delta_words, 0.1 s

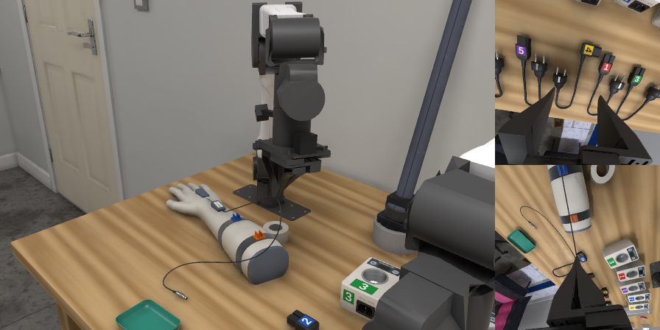R 41 362 728, -3 99 -13, 90 8 44, 0. L 210 432 370, 5 100 3, 70 -1 -71, 75. Camera 543, 0 40 92, 100 1 0

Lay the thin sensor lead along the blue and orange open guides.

R down 2 near 1 tipaway 0 L right 0
